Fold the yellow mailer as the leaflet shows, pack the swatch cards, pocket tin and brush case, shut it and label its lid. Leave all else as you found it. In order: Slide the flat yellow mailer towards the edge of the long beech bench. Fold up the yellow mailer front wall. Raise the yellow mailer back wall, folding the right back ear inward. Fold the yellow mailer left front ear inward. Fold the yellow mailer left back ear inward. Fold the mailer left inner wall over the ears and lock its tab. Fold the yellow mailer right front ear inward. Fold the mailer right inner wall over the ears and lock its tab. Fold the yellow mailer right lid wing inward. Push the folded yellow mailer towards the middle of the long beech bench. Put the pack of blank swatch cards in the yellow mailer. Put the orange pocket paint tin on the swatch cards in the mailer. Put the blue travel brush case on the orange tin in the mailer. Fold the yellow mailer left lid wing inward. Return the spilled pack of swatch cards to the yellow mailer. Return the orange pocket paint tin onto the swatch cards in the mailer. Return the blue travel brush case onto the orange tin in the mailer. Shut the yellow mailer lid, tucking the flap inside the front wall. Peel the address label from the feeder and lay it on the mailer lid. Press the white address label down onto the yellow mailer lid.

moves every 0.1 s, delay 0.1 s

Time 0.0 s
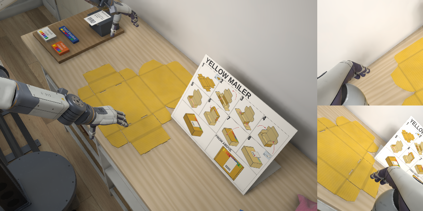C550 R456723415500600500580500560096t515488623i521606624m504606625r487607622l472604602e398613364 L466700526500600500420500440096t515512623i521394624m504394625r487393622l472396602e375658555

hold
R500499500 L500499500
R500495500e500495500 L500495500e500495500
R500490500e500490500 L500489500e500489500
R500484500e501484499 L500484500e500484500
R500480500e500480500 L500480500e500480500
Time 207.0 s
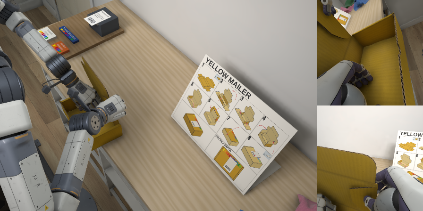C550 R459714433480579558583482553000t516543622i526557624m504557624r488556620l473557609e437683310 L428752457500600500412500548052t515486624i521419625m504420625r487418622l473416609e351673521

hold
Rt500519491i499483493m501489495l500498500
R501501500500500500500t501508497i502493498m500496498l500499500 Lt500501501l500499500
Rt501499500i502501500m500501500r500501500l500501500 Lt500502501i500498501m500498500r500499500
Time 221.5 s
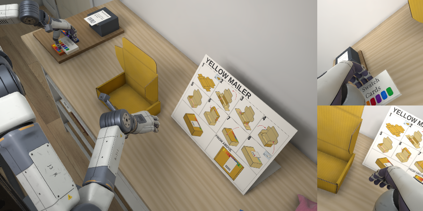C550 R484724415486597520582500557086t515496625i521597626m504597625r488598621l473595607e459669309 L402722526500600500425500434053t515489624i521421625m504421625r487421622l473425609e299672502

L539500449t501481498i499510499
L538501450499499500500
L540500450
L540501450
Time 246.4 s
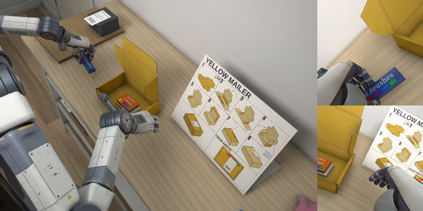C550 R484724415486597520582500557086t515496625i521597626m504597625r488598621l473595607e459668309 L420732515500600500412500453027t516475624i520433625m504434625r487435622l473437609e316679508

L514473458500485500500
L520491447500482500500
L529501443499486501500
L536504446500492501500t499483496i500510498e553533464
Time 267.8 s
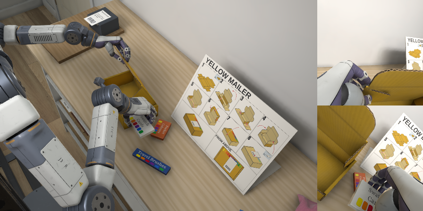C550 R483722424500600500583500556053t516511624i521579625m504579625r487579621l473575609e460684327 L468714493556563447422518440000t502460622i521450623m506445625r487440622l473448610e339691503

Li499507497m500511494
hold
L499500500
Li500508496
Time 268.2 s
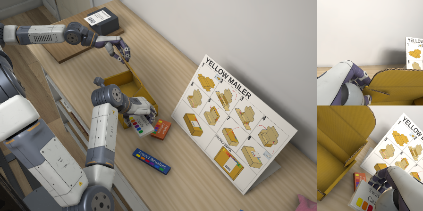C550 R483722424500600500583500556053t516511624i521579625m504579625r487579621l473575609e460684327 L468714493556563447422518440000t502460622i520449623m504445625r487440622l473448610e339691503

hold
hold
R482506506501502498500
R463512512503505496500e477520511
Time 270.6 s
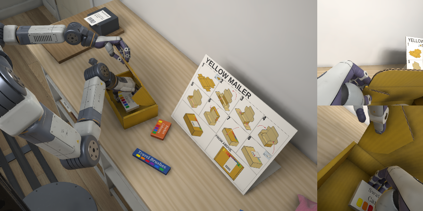C550 R468748473501600500587499549053t515511624i521579625m504579625r487579621l473575609e443701377 L468714493556563447422518440000t502460622i521449623m504445625r487440622l473448610e339690503

R500508500
hold
hold
Rt501514498i500492499m500496499r501498500
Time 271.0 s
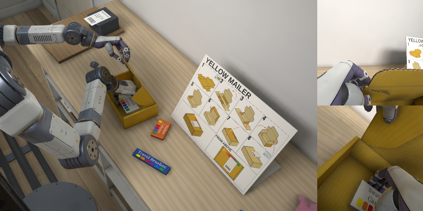C550 R468752473500600500587500549053t515511624i521579625m504579625r487579621l473575609e442701377 L467714493556563447422518440000t502460622i521449623m504445625r487440622l473448610e339690503

Rt500505500i500497500m500499500r500499500 Li499508496
Rt500499500i500501500m500501500r500501500l500501500
R499501499t500497500i500503500m500504500r500504500l500504500
Rt500496500i500506500m500506500r500506500l500506500 Lt508477491i499509496m501512494
R500499499500500500500t500492500i500513500m500511500r500511500l500517499 Lt509473489i499511495m501513493
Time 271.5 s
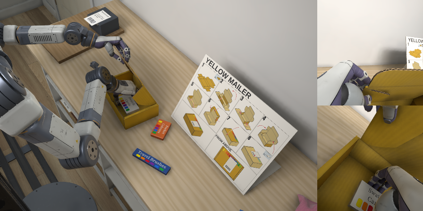C550 R468752473500600500587500549057t515508624i521580625m504580625r487580621l473576609e442701377 L467714493556563447422518440000t502460622i521449623m504445625r487440622l473448610e339690503

R500489500501500498500t500495500i500514500 Lt508477491i500509496m500511494
R500477500502500495500 Lt508478492m499509496
R498469500504500493500t500501500i500501500m500501500 Lt507479492m498508496
R496469498504500492500i500497500e502500493 Li499507497m500510495r500503499
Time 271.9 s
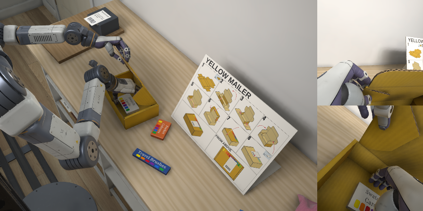C550 R468747473503600502587496549075t515502624i521593625m504591625r487591621l473593608e442701376 L468714493556563447422518440000t502460622i521450623m505445625r487440622l473448610e339690503

R493471497e502500495
R490472494500500499500e501500498
R482476488498500503500e497502496 Lt508478492i499509496m499511495l500501500
R475481480497500505500e493503490
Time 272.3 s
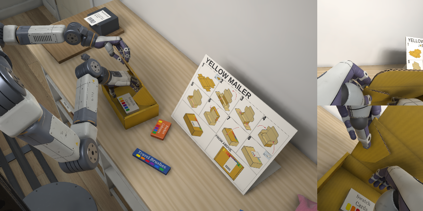C550 R465735472510599505587489548072t515503624i521591625m504590625r487591621l473593608e443701374 L467714493556563447422518440000t502460622i521449623m506445625r486440622l473448610e339690503

R468489467498500504500e488505476
R468495455499499502500e488505461 Lt508477491m500512493
R486498446499497501500e500499446
R510497442499494501500e515490437
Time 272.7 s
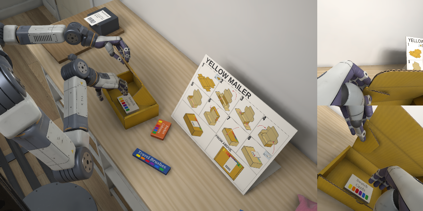C550 R454730459505600503587494549072t515503624i521591625m504590625r487591621l473593608e439703365 L467714493556563447422518440000t501460622i521450623m504446625r486440622l473449610e339690503

R526497441500492500500e524480431 Lm502513492
R531498444500490500500e527471430
R533499454499483501500e535460437
R534499465498475501500e542450446
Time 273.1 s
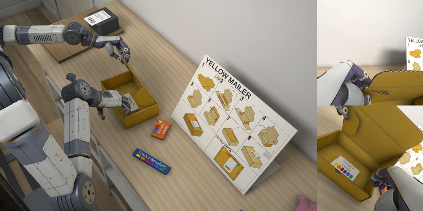C550 R461729436505600503581494558072t515503624i521591625m504590625r487591621l473593608e447696338 L468714493556563447422518440000t501460622i521450623m502446625r486440622l473449609e339691503

R533500479498470501500e544447460
R532501487498468501500
R531502491499467501500
R531502492499466501500
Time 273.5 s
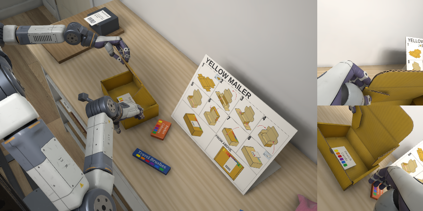C550 R474729425502600502552497585072t515503624i521591625m504590625r487591621l473593608e464675321 L467714493556563447422518440000t501460622i521450623m502446625r486441622l473449609e339690503

R530502492499466501500
R529502493499467501500
R526503496499468501500
R522505500499468501500
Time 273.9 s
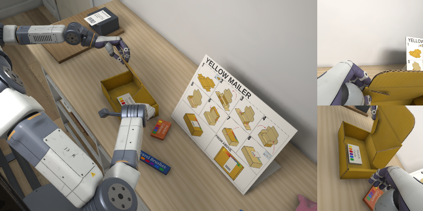C550 R486729422501600500508499600072t515503624i521591625m504590625r487591621l473593608e477659319 L467714493556563447422518440000t501460622i521450623m502446625r486441622l473449609e339690503

R517506504499467501500
R515507506500466501500
R513507508501465501500
R512508509501465500500
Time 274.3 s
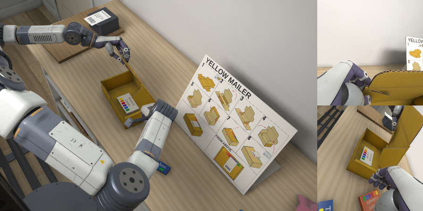C550 R494732423500600499463501593072t515503624i521591625m504590625r487591621l473593608e482658328 L467714493556563447422518440000t501460622i521450623m502446625r486441622l473449609e339690503

R512509509500465500500
R513509508500466500500
R514509508500466500500
R513508507500468500500
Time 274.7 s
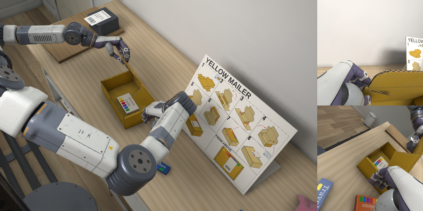C550 R499735426500600500424500565072t515503624i521591625m504590625r487591621l473593608e486664344 L467714493556563447422518440000t501460622i521450623m502446625r486441622l473449609e339690503

R508505505499478499500
hold
hold
R500500499500500500500
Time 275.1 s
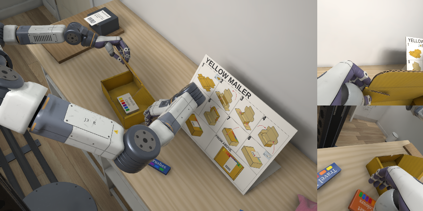C550 R503737429500600500407500538072t515503624i521591625m504590625r487591621l473593608e488665357 L467714493556563447422518440000t501460622i521450623m502446625r486441622l473449609e339690503

Lm503513493
R501500500
L500500500t508477491m501511494
R501504502500501500500 Lm498506498
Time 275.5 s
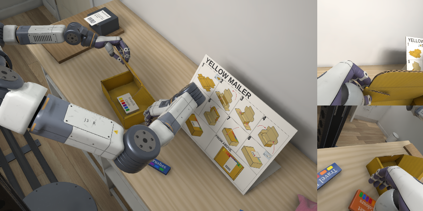C550 R503737428500600500407500538072t515503624i521591625m504590625r487591621l473593608e488665357 L467714493556563447422518440000t502460622i521450623m507446625r486440622l473449609e339690503

R501513507e499503510
R501520510500502500500e498506516 Lm500509496
R502523511e496508518 Li499509496m500511495
R502525508e494509518
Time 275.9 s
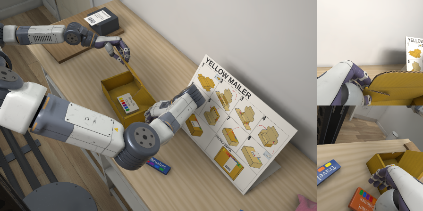C550 R503742430500600500408500539072t515503624i521591625m504590625r487591621l473593608e487666361 L467714493556563447422518440000t501460622i521450623m505446625r486440622l473449609e339691503

R500526504 Lm499509495l500501500
R500521501
hold
R500503500 Lt509477491m500511495
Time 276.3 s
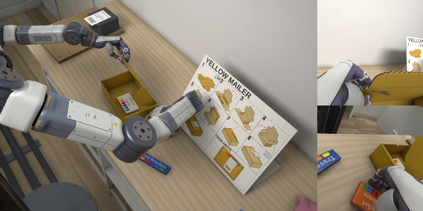C550 R503752433500600500408500540072t515503624i521591625m504590625r487591621l473593608e485670368 L467714493556563447422518440000t501460622i521450623m505446625r486440622l473449610e339691503

hold
hold
Rt500505500i500495500m500495500r500495500l500496501
hold
Rt500505500i500495500m500495500r500494500l500495501
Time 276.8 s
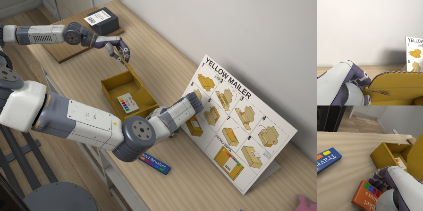C550 R503752433500600500408500540071t515504624i521590625m504590625r487590621l473592608e485670368 L467714493556563447422518440000t501460622i521450623m505446625r486440622l473450609e339691503

Rt500504500i500495500m500495500r500495500l500494500
Rt500504500i500495500m500495500r500495500
Rt500504500i500495500m500495500r500495500l500496500
Rt500504500i500495500m500495500r500495500l499495500
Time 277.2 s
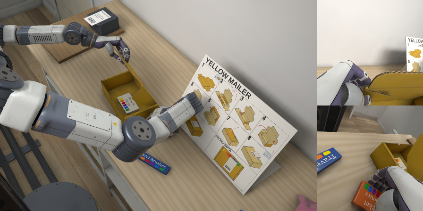C550 R503752433500600500408500540058t515510624i521583625m504583625r487583621l473584609e485670368 L467714493556563447422518440000t501460622i521450623m505446625r486440622l473450609e339691503

Rt500504500i500495500m500495500r500495500l500495500
Rt500499500i500495500m500495500r500495500l500495500
Rt500504500i500499500m501500500r500500501
Rt500512499i500497500m501500500r500499500
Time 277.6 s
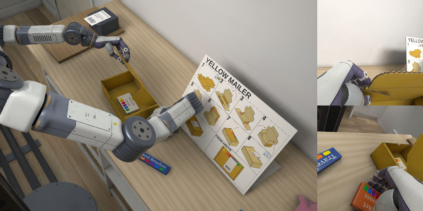C550 R503752433500600500408500540053t515511624i521578625m504578625r487578621l473578609e485670368 L467714493556563447422518440000t501460622i521450623m505446625r486440622l473450609e339691503

Rt501520497i500495499m500499499r500499500
Ri500492499m500496499
Rt500518498i500489499m500493499r500497499l500498500
hold
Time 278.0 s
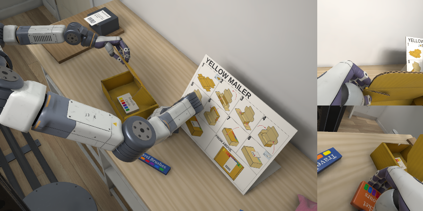C550 R504752433500600500408500540050t516514624i521579625m504580625r487579622l473577609e485670368 L467714493556563447422518440000t501460622i521450623m505446625r486440622l473450609e339691503

hold
Rt500518497m500494499
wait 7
R501486497
R501471494500501500500
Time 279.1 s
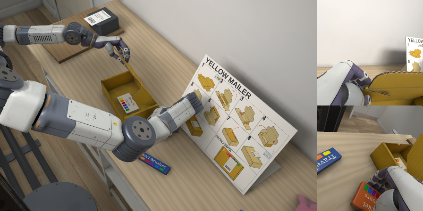C550 R503752433500600500408500540050t516513624i521578626m504578625r487578621l473575609e485670368 L467714493556563447422518440000t501460622i521450623m505446625r486440622l473450609e339691503

R499460490500504500500t499519497m500495499r501498500
R495459486500509500500
R491467486500519500500e502485452
R487478488500528500500e497488450
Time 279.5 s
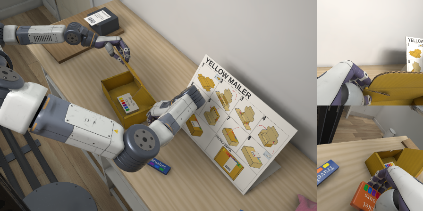C550 R503739429500600500411500545050t515513624i521578626m504579625r488579622l473575609e488665356 L467714493556563447422518440000t501460622i521450623m505446625r486440622l473450609e339690503

R485487490501533500500e492490451
R486491492501534500500e490490455
R486493492500534501500
R486493493500534501500
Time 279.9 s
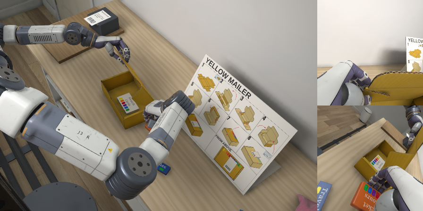C550 R498732425501600500438501578050t515514624i521578626m504579625r488579622l473575609e485661336 L467714493556563447422518440000t501460622i521450623m505446625r486440622l473450609e339690503

R485493494500533500500
R484494495501533500500
R482495498501533500500e488497478
R480497501501533500500e483510483
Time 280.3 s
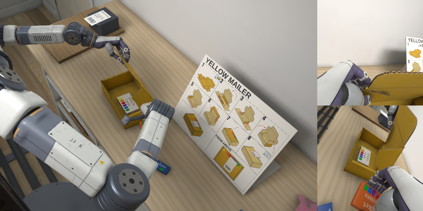C550 R492729422501600500480500598050t515514624i521578626m504579625r488579622l473575609e482656323 L467714493556563447422518440000t501460622i521450623m505446625r486440622l473450609e339691503

R478498505502533499500e480520489
R477499508502533499500e477530495
R476499510502533498500e473538502
R476500510502534498500e469544509
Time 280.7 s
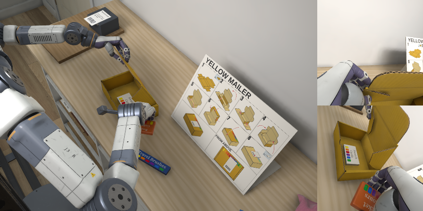C550 R483728424501600502525498597050t515514624i521578626m504579625r488579622l473575609e474663319 L467714493556563447422518440000t501460622i521450623m505446625r486440622l473450609e339691503

R476500510503535498500e465547515
R476500510503535498500e462549523 Lt510477492i499509496m500511494
R474500514502534498500e459551533
R472501519502531498500e457549543
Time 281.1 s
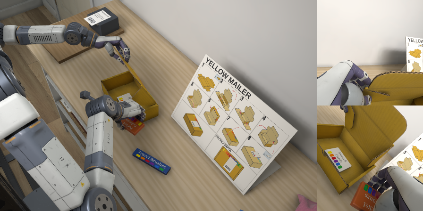C550 R473728428505600505567494574050t515514624i521578626m504579625r488579622l473575609e460681324 L467714493556563447422518440000t501460622i521451623m504446625r486440622l473450609e339690503

R471502530501522498500e463541550
R472502540500511498500e473531554 Lt510476491i500509495m501512493
R474502546500504498500e481522554
R476502546
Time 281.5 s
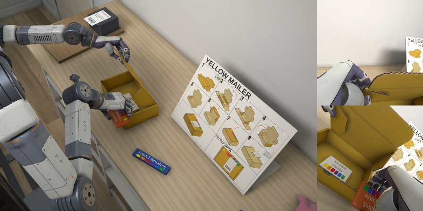C550 R462728439509599505587490548050t515514624i521578626m504579625r488579622l473575609e445698342 L467714493556563447422518440000t501461622i520451623m504446625r486440622l473450609e339690503

R483502546500499499500
R493502544500499499500
R509503538e510498536
R521503531e518494528
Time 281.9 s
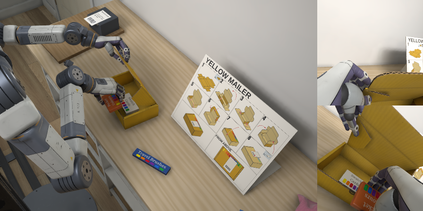C550 R455729457510599505587488548050t515514624i521578626m504579625r488579622l473575609e440703362 L467714493556563447422518440000t501461622i521451623m504446625r486440622l473450609e339690503

R529507526e517493522
R527512523500500502500t501518498e511495519
R521521517498500504500
R513529510497500506500
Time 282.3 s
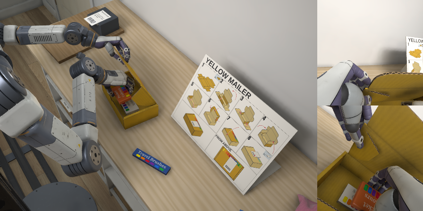C550 R464732469510599505587489548050t515514624i521578626m504579625r488579622l473575609e446700372 L468714493556563447422518440000t501461622i521451623m504446625r486440622l473450609e339690503

R507531504497500507500
R505528502498500505500 Li499508497m501511494
R503522501499500503500
R501516500
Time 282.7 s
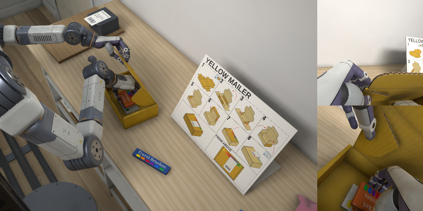C550 R468744472501600501588499548050t515513625i521578626m504579625r488579622l473575609e446700376 L467714493556563447422518440000t501461622i520451623m504446625r486440622l473450609e339691503

R500509500
Li500509495
hold
Lt511474490i500510495m501512494
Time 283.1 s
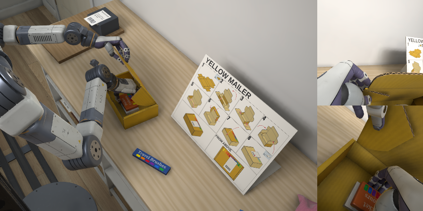C550 R468748472500600500588500548050t515513625i521578626m504579625r488579622l473575609e445700376 L467714493556563447422518440000t501461622i520451623m504446625r486440622l473450609e339690503

Lt512470487i500511494m501513493
Rt500510499i500495499m500497499r500499500 Lt511472489i500510495m501512494
Rt500501500i500499500m500499500r500499500 Lt512468486i498511495m501513493
Rt500498500i500502500m500502500r500502500l500502500 Lt513465483m501514492r500504499
Rt500496500i500504500m500504500r500504500l500505500 Li498512494m500513493
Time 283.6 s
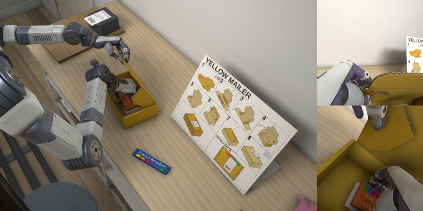C550 R468748472500600500588500548051t515513625i521579625m504579625r488579622l473575609e445700376 L467714493556563447422518440000t501460622i522451623m505446625r486440622l473450609e339691503

Rt500493500i500509500m500509500r500509500l500512500 Li501517491m498510495
Ri500508500 Lt515465483m497507497r501506498
R499493500500500499500t500497500i500505500m500505500
R499482499502500496500i500501500m500501500 Li500513493m499512494
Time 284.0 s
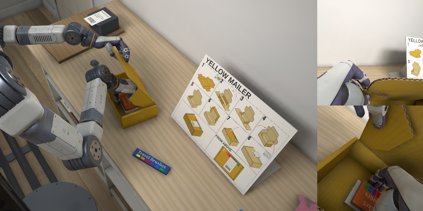C550 R468749472500600500588500548065t515506625i521587626m504586625r488586622l473586609e445700376 L467714493556563447422518440000t500460622i520453623m506447625r486439623l473450609e339691503

R497474499504500493500e503499494 Li499512493m500514492
R495471497504500492500l500501500
R491471496503500494500 Lt515471488i499508496m501513493r501505498
R488475493500500499500 Lt514476491i498502499m502512493
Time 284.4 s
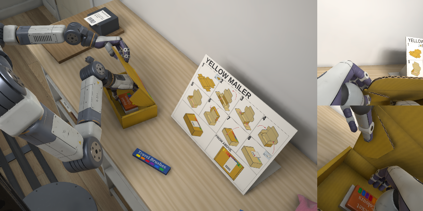C550 R467739472508600505587491548067t515506625i521588626m504587625r488588622l473588609e446700374 L467714493556563447422518440000t499460622i522453622m503447625r486440622l473450609e339690503

R480479487498500503500l500501500 Lr501504499
R470485477497500505500 Li500506497m501511494
R467491465498500504500l500501500e491505474 Lm498507497
R474495455499498502500
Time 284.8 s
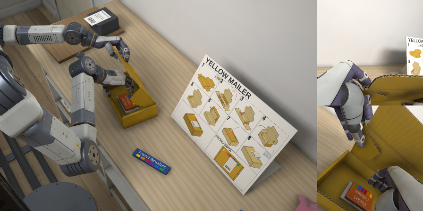C550 R459731466506600504588493548067t515506625i521588626m504587625r488588622l473590609e443701371 L467714493556563447422518440000t501460622i521451623m507447625r486440623l473450609e339690503

R489497447499496501500 Li499506497m499509495r500505498
R509498444499494500500 Lm500511494
R524498444500492500500e524477434
R531498445500491500500e529467432
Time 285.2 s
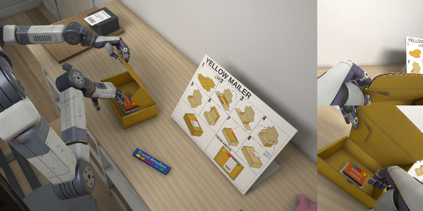C550 R454729446505600503585494552067t515506625i521588626m504587625r488588622l473590609e444700351 L467714493556563447422518440000t501460622i521451623m504446625r486440622l473450609e339690503

R534501448499489501500e530458434
R540505453498485502500e533448439
R545509458498481502500e535440448
R549512461498480502500e533437458
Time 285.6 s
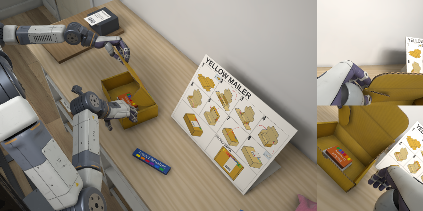C550 R468729425503600502575496566067t515506625i521588626m504587625r488588622l473590609e457684324 L467714493556563447422518440000t501460622i521451623m505446625r486440622l473450609e339690503

R546515460498482502500
R542520458499487502500
R529520464500493501500
R515512479500497500500
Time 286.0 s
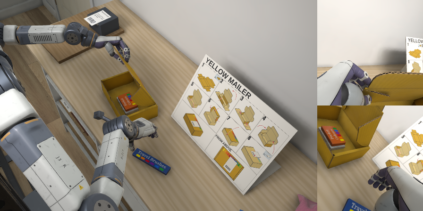C550 R487735409500600500557500582067t515506625i521588626m504587625r488588622l473590609e467660310 L467714493556563447422518440000t501460622i521451623m505446625r486440622l473450609e339690503

hold
hold
hold
Lt514475491r501504499
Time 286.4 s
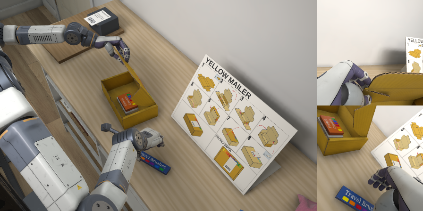C550 R491738403500600500555500584067t515506625i521588626m504587625r488588622l473590609e468656307 L467714493556563447422518440000t501460622i521451623m505446625r486440622l473450609e339690503

R501501500t500504500i500497500m500495500r500495500l500497500
R505508497i500496500l500496500
R509515495500501501500t500504500m500495500r500495500l500496500
R510520494t500504500i500496500m500495500r500495500l500496500
